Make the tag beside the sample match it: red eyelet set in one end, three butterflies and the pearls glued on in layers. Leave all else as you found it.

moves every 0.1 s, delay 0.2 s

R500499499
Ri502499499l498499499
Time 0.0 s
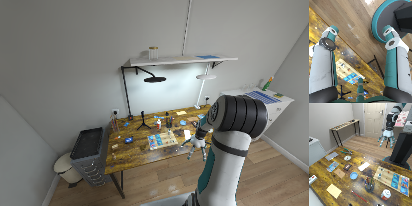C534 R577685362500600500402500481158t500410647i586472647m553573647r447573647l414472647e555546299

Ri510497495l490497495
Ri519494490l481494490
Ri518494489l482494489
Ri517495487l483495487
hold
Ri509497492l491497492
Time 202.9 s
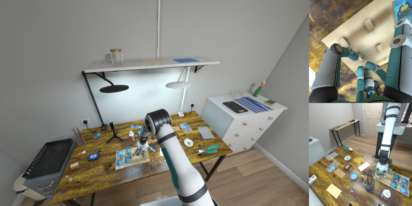C534 R473730382491600501468496595027t500479633i611464631m513517633r487518633l388464630e505584331

R501501499
R501500499
hold
Rt500502500i502499498m499498500r501498500l499500499
Rt500505500m497496500r503496500
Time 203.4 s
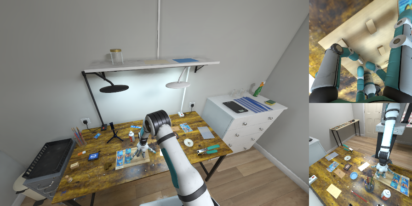C534 R473732382491600501468496595027t500479633i611464631m513517633r487518633l388464630e505585332

Rt500505500m497496500r503496500
Rt500505500m497496500r503495500l498499498
Rt500502499i499500500m499499499r501498499l499499498
Ri498501502m499499499l500500499
Rt500502499i498501502m498498499r502499499l501500501
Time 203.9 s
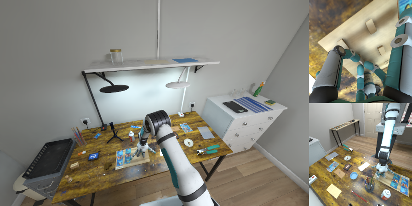C534 R473732382491600501468496595016t500485633i612463630m510513633r490513633l389464631e505585332

hold
Rl499500499
Ri499500500
Rr502498498
Rl502501501
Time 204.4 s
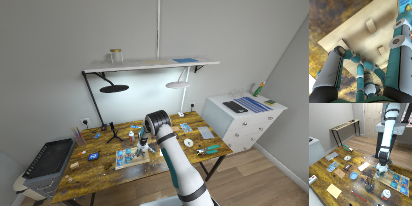C534 R473732382491600501468496595014t500486632i609465633m510512633r490513633l392465633e505585332

R501497499l503501502
R501494499r502499499
R501489499m498499498
R500482500500499500500r502500499
R498471499500494500500
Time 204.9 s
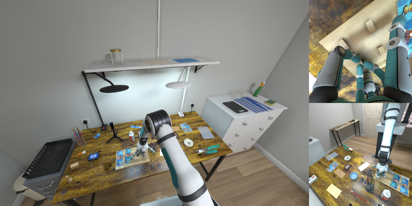C534 R473730382491600501468496595014t500486632i604466637m510512633r490512633l394466635e506583331

R496464498500488499500
R493464498501478498500
R489470497502469498500
R486479497502464498500
R486486497502462498500
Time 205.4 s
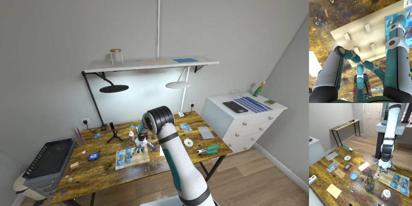C534 R468713382493600500435495576014t500486632i604466637m510512633r490512632l394466635e507574324

R486492497502461498500
R486495497502461498500
R486497496501460497500m497499499
R485498497501460498500
R486498497500461498500
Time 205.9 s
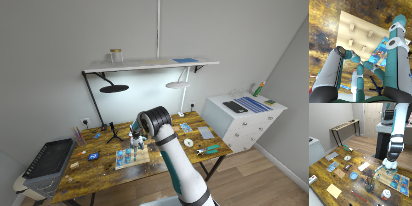C534 R460710380498600499401498512014t500486632i604466637m510512633r490512633l394466635e502574322

R486498497500461498500
R486499496500461498500
R486499496499460498500
R486500496499460498500
R485500497499461499500
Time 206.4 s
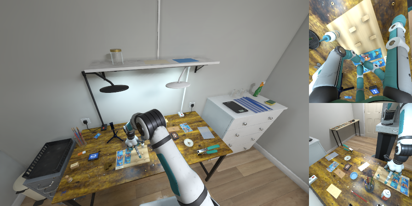C534 R452710379503600498419501442014t500486632i604466637m510512633r490512633l394466635e497577321

R486501497498461499500
R486504497498461499500
R486509497498461499500
R486515497497462499500
R488524497497466499500
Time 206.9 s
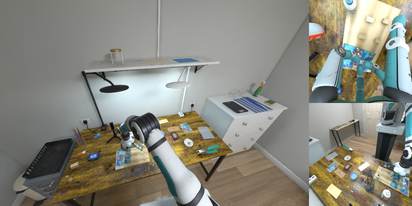C534 R444713378507600498479499402014t500486632i604466637m510512633r490512633l394466635e492582321

R491531497498473499500
R495529498499484500500
R498522499500492500500
R500511499
R501503499
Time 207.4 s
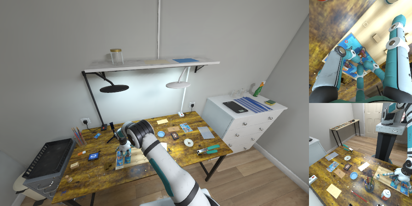C534 R441727377510600497514496401014t500486632i604466637m510512633r490512633l394466635e486595323

hold
hold
R501500499498500500500
R500502499496500500500
R500505499494501500500
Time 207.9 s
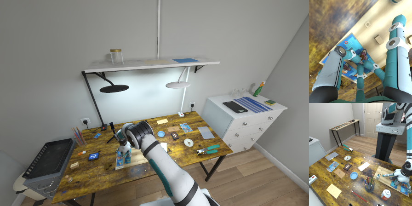C534 R440728377510599497514495401014t500486632i604466637m510512633r490512633l394466635e486596324

R500505500494501499500
R501505499
R501503500499500500500
R501502499
hold
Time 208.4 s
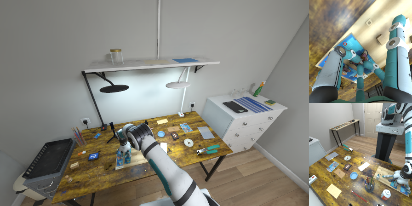C534 R440731376511599489513487402014t500486632i604466637m510512633r490512633l394466635e485602326

hold
hold
Ri502499498m499500499r501500500
Ri501500500m500499500r500499500
Rt500499500m500501500r500501500
Rm501501500r499501500
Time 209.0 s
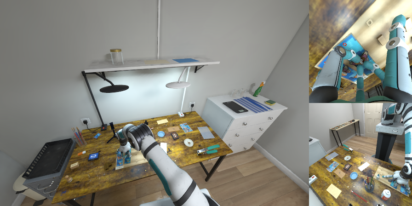C534 R440731376510599489513488402014t500486632i603466638m510512633r490512633l394466635e485602326

Rt500498500i500499500m501502500r499502500
Rm501501500
hold
Rt500498500i500501500m501502500r499501500
hold
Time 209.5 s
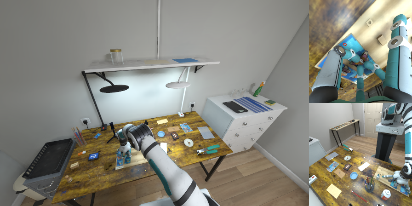C534 R440731376510599489513488402017t500484632i604465637m511513633r489514633l394466635e485602326

R501496499
R501493499
R501491499t500499500i505498496l498499499
R502492499r501500500l496499497
R502494498l495498496
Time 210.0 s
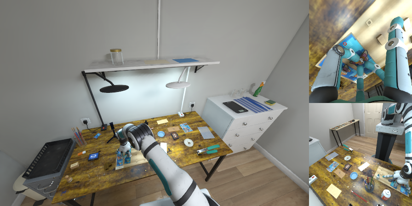C534 R440729376510599489513488402021t500482632i602467639m512515633r488514633l393465634e486600325

R502497496i504499497r501501500
R502500492i504499497l497499497
R503501489i504499497m499500499
R503502489i504499496l499500499
R502502492i504499496l497499497
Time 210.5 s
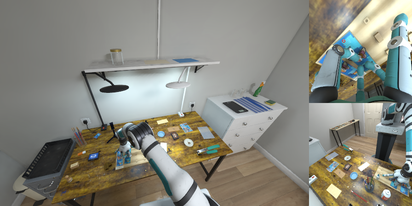C534 R441728373511599489513488402021t500482632i608465634m511515633r489515633l389464631e486598324

R502503495i504498496
R501503497
R501503499i502499498
R501502499
hold
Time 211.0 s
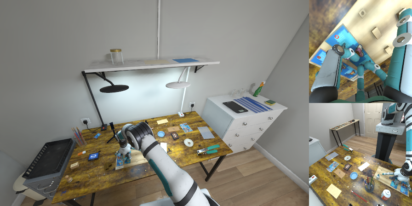C534 R441730371511599489513488402020t500482632i612463630m511515632r489515633l389464631e485598324

hold
Rt500499502
hold
Rt500498502
R501501499t500498502
hold
hold
Rt500497503
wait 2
R501499499
R502496498t500496503
R502488496t500496503
R502481494
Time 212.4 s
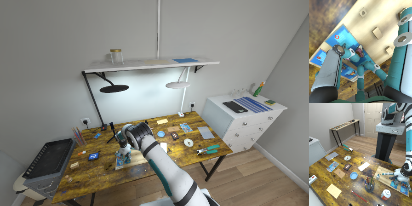C534 R441730371510599489513488402021t500482633i613463629m511515632r489515633l389464631e485597324

R501480494t500501499
R502485494t500503498
R501491497
hold
R501499499
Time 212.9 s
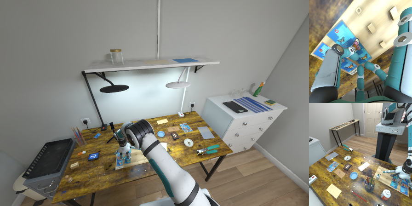C534 R442723369510599489513488402021t500481633i613463629m511515632r489515633l389464630e486590321

hold
Rm500500501
Rt500491506m505507507r495507507
Rt500473514m518524516r482524516
Rt500450516m532544516r467544516
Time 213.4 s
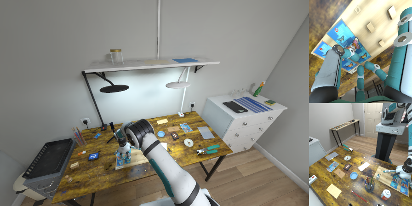C534 R442722369511599489513488402025t500480635i613463629m512517634r488517634l388464630e486591321

Rt500446508m533545507r467545507
Rt500458499m523531499r477531499
Rt500477496m513518496r487518496
Rr494509497
hold
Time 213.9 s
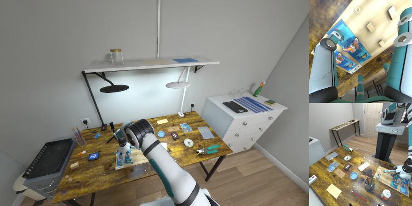C534 R442722369511599489513487402158t500412647i613463629m551570648r449570648l388464630e486591321

hold
R508488499501506500500t500505500m500499500r501499500l499500499
R516478498502514500500t500510500m497496499r503496500
R528472497504524499500t500512500m495494500r505493500
R538473496505533499500t500510499m494493499r505492499
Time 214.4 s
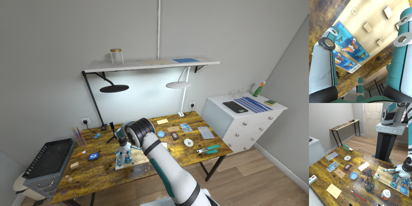C534 R445718369510599489504489401156t500416647i613463629m551570647r449571647l389464631e489585320

R543477496505538499500t500507499m494492499r506492499
R544482496505540498500t500505500m494492500r506492500
R544487496504540498500t500504500m494492500r506492500
R544489496504540499500t500505500m494491500r506491500
R545491496504540499500t500506500m494491500r506491500
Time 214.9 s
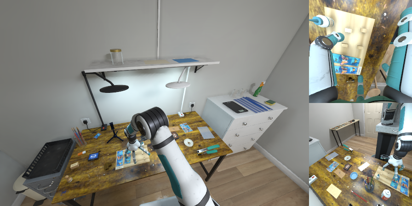C534 R466707367506600493439498421127t500428647i613463629m542558647r458558647l390464631e502568317

R545491496504539499500t500507500m494491500r507491500
R545493496503539499500t500507500m494491500r507491500
R545494496503540500500t500507500m493490500r507491500
R544494496503540500500t500508500m493490500r507491500
R544495497502540500500t500508500m493490500r507490500
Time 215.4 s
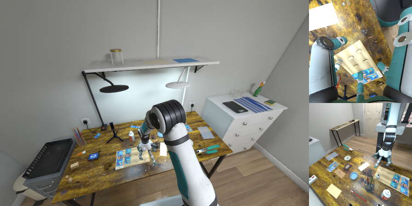C534 R492703365502600498400502492094t500440647i613463629m531543647r469543647l390464631e516559314

R544496497502540500500t500508500m493491500r507490500
R545496497503540500500t500509500m493491500r507490500
R544496496503540500500t500510500m493491500r507491500
R544497496503540501500t500511500m493490500r507491500
R544498497503540502500t500511500m493490500r507491500
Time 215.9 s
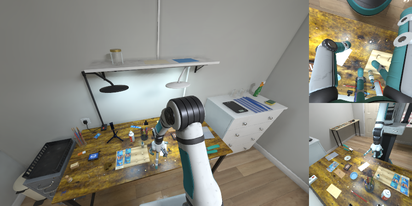C534 R513702364501600501417500556065t500452647i613463629m522530647r478530647l390464631e528553311

R544498497504539502500t500511500m497495500r503495500
R544498497504539502500t500511500m497496500r503496500
R544498497504540503500t500511500
R544499497505540504500t500503499i500500501m497496499r503496499
R544499497505539504500t500511494i496502504m492490494r507489494l500499500
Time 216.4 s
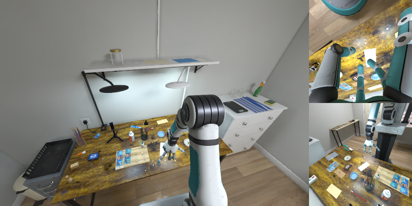C534 R538701363499600509486491599037t500472647i613463629m515521647r485521647l389464631e539550308

R544500496506539505500t500502500i500501500m500500499r500499500l498499498
R542500497506537506500t500504499i499500500m499498499r501498499
R535500497506530506500t500509496i500499500m496494496r505494496l501501501
R527500498505523505500t500498502i504498496m502503502r498504502l499500499
R522501498504519504500t500496502m502503502r498503502
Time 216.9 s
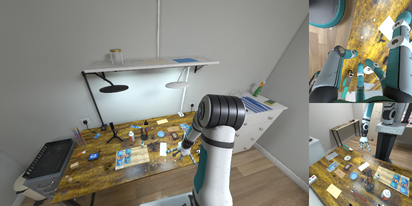C534 R558701362497598519546484588022t500479643i608465633m511515644r489515644l389464630e550549305

R521501498504518504500t500494504m505507504r495507504
R520500498504518505500r497503501
R520500498505517505500
R520501498505517505500
R521501498505519506500
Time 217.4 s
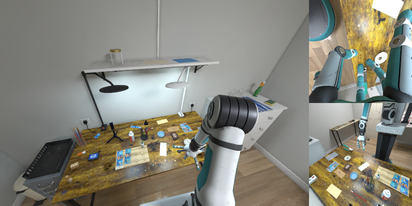C534 R570702362497596529576484563034t500475647i611464631m515520647r485520646l387464629e556549304

R522501498506520508500
R524501499507521509500
R526501499507522509500
R530501499509525512500
R536502499512529516500
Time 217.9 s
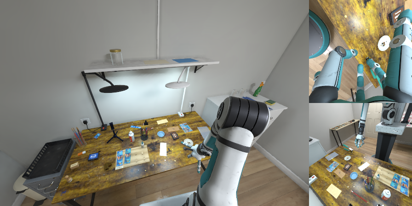C534 R581703362495592540594491532034t500475647i611464631m515520647r485520646l387464629e565551303

R540503499514531519500
R540505499515530521500
R539505499516529523500
R538506499517527524500
R537507500518524526500
